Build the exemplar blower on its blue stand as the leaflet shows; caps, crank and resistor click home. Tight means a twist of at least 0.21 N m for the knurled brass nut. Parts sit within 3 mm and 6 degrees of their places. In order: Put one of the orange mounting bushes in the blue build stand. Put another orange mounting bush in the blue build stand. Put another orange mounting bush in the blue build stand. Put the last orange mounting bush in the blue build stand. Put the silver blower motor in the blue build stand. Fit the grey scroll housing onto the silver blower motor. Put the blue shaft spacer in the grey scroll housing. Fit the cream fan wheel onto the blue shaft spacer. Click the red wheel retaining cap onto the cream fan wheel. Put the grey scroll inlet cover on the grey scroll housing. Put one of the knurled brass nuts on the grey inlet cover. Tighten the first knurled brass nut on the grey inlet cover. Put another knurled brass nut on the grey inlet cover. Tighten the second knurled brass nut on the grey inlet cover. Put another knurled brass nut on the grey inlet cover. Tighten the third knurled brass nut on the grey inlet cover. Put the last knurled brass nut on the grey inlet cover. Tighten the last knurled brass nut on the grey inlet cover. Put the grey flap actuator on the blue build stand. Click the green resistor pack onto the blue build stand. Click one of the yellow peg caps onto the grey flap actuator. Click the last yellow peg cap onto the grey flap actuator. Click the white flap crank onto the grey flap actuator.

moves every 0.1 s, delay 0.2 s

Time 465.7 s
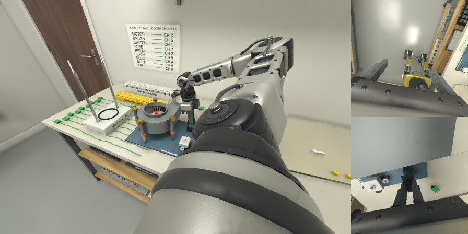C538 R522604375520598493537499593015e564519340 L425515217500600500540500592110e433479148 E434538

R500516499
R500516499
R501515498
R501515498
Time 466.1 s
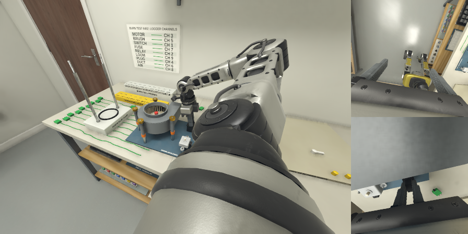C538 R522609375520598493537499593015e562520342 L425515217500600500540500592110e433479149 E434538

R502518498e497506503
R502519498e497507503
Re498505502
hold
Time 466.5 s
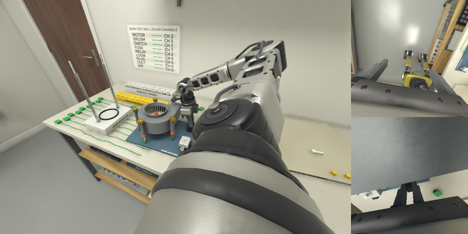C538 R522610376520598493537499593015e562521343 L425515217500600501540499592110e434479149 E434538

hold
R501514498
R501509498
R500504499
R500500499
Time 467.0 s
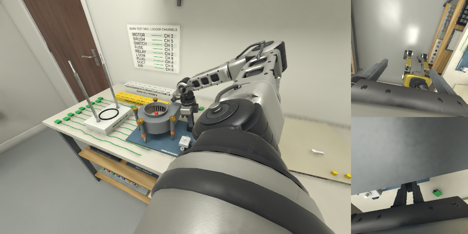C538 R522610376520598493537499593015e562522343 L425515217500600501540499592110e434479149 E434538

R500499499
hold
hold
R500499499499500500511
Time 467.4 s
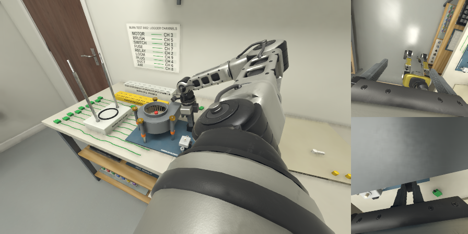C538 R522609375520598493537499593015e562521341 L425514217500600500540500592110e434479148 E434538

R500498499
R500490499
R501481500500501501500
R505475498501506502500
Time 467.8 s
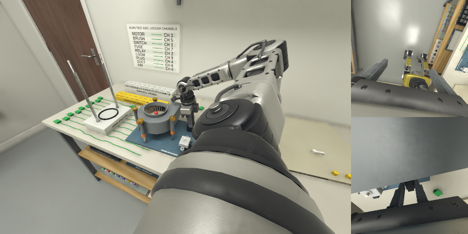C538 R522609375520598492537500593026e562521341 L425514217500600500540500592110e434479148 E434538

R509472495502513503500
R512475492503517504500e520489480
R513478492504518504500
R513481492504518504500
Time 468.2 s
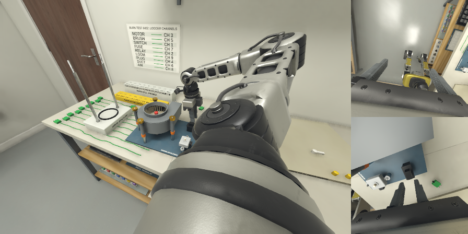C538 R524599374516598492546499589026e567517337 L425515217500600500540500592110e434479148 E434538

R513481493503519504500
R513480493503519504500
R513480493503518504500
R512481493503517504500
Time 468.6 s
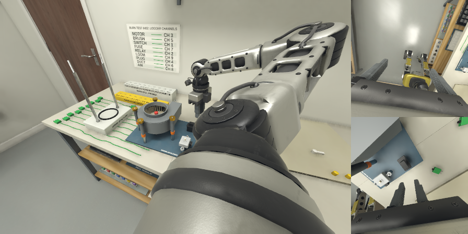C538 R530589370507600495571498571026e575512327 L425515217500600500540500592110e433479148 E434538

R511483493503516503500
R509487495503513502500e510497482
R507491497502509502500
R504495498501505501500
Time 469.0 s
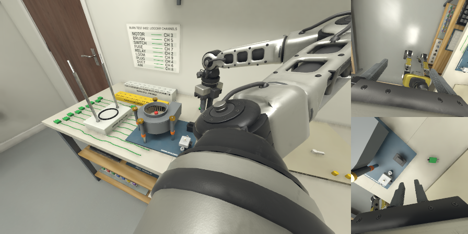C538 R535581367502600499586499551026e581508317 L425515217500600500540500592110e433479148 E434538

hold
hold
hold
hold
hold
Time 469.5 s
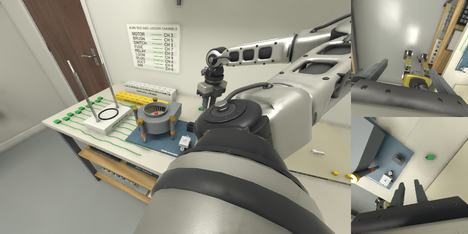C538 R536580366500600500589500546026e583508314 L425515217500600500540500592110e433479148 E434538

R500501501
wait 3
B498500500
B493500500
B485500500
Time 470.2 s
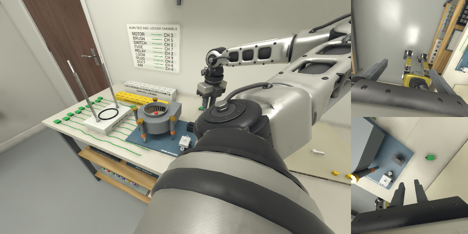C538 R536580367500600500589500546026e583508314 L425515217500600500540500592110e433479148 E434538

B476500499
B467500499
B459500499
B453500499
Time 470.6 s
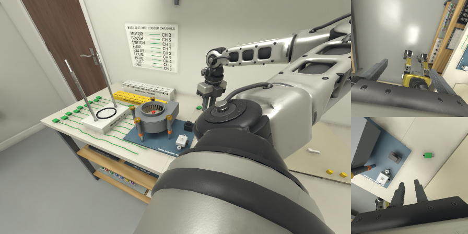C538 R537580367500600500589500546026e584508313 L425515217500600500540500592110e435479148 E434538

B447500499
B441500499
B437500499
B433500499
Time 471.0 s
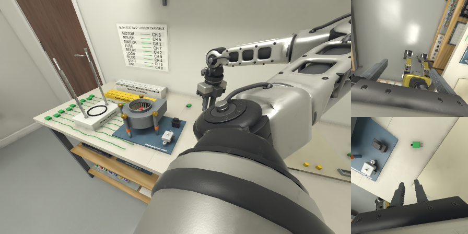C538 R537580367500600500589500546026e583508314 L425515217500600500540500592110e434479148 E434538

B430500499
B428500498
B428500498
B428500498
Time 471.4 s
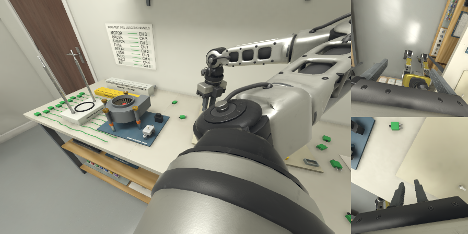C538 R537580367500600500589500546026e583508314 L425515217500600500540500592110e434479148 E434538

R500500500 B429500499
B431500499
B435500499
B439501498
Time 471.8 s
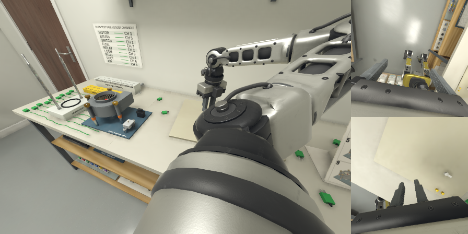C538 R536580367500600500589500546026e583508314 L425515217500600500540500592110e433479148 E434538

B444501499
B449500499
B456499499
B463500499
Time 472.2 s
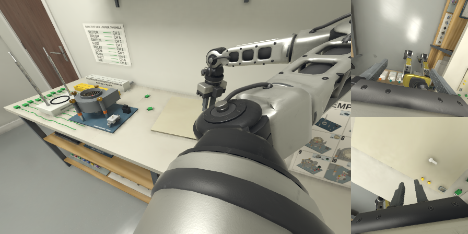C538 R536580367500600500589500546026e583508314 L425515217500600500540500592110e433479148 E434538

B470500500
B478500500
B487500500
hold
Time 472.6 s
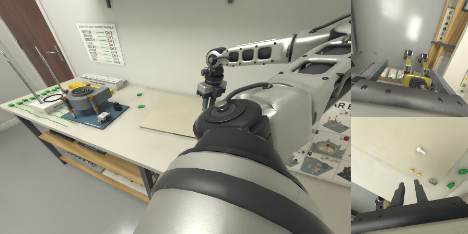C538 R536580367500600500589500546026e582508314 L425515217500600500540500592110e433479148 E434538

hold
hold
hold
hold
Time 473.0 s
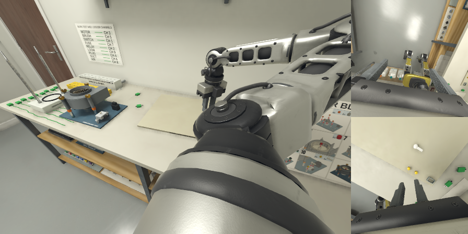C538 R537580367500600500589500546026e583508314 L425515217500600500540500592110e434479148 E434538

hold
R500503500500500500503
R499520501
R498538502
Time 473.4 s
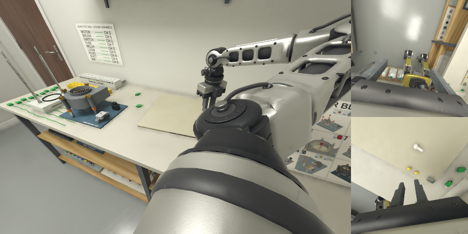C538 R536580367500600500589500546026e583508314 L425515217500600500540500592110e433479148 E434538

R497547503
R498547503e493513518
R498542502e493513517
R498537502e493511515
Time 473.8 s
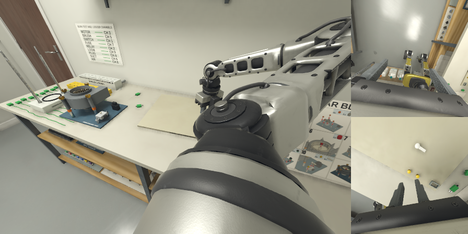C538 R536591367500600500589500546029e581510319 L425515217500600500540500592110e433479148 E434538

R499528501
R499519500
R500509500
hold
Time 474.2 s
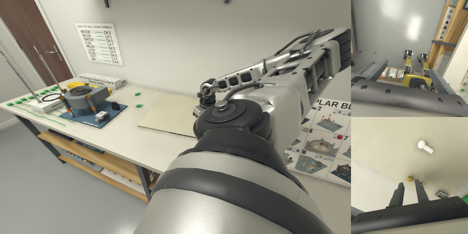C538 R535609368500600500589500546029e578515325 L425515217500600500540500592110e433479148 E434538

hold
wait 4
R499500500
hold
hold
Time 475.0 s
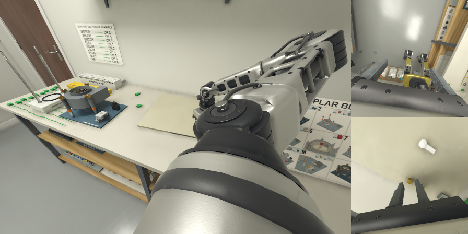C538 R535611368500600500589500546029e577515326 L425515217500600500540500592110e433479148 E434538

hold
R500510500
R500519501
R500519501
R500511500
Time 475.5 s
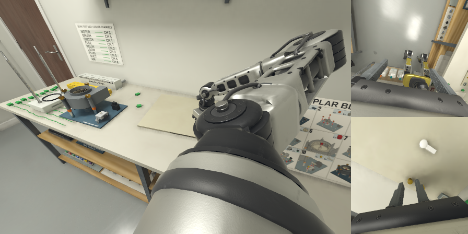C538 R535612368500600500589500546029e577516327 L425515217500600500540500592110e433479148 E434538

R500505499
hold
R501500500
hold
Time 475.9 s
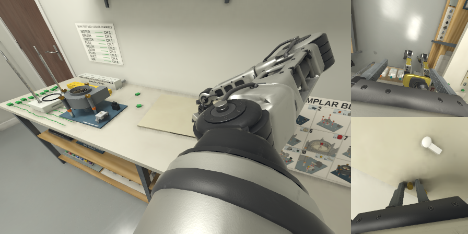C538 R535618368500600500589500546029e575517330 L425515217500600500540500592110e433479148 E434538

R500500500500500500471
hold
R500500500
hold
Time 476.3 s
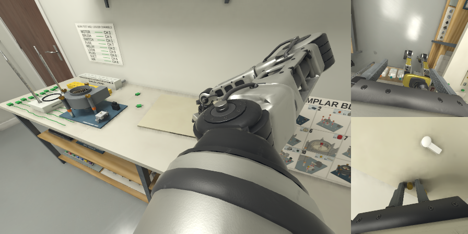C538 R535618368500600500589500546017e575517330 L425515217500600500540500592110e433479148 E434538

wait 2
R500497500
R499484500
R496470500500501500500e509495488
R484464500500507500500
